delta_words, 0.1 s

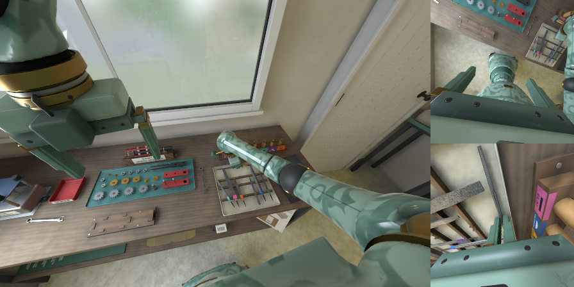R 116 629 435, 32 95 6, -17 0 98, 6. L -162 193 144, 1 100 1, 95 -1 31, 110. Base. Camera 1349, 0 73 69, 100 0 0

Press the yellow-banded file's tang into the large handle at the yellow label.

R right 2 up 20 away 3 tipaway 3 cw 3 tipleft 2 close 6 L right 0
